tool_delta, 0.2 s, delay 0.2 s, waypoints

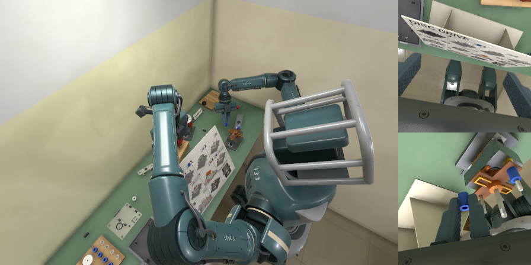R 138 815 675, 9 87 -49, 98 1 19, 12. L -92 527 345, 0 100 0, 55 0 84, 110. Base. Camera 958, -1 80 60, 100 1 0

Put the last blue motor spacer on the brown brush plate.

R451518514477499460488 L500500500500500500500 B500500500
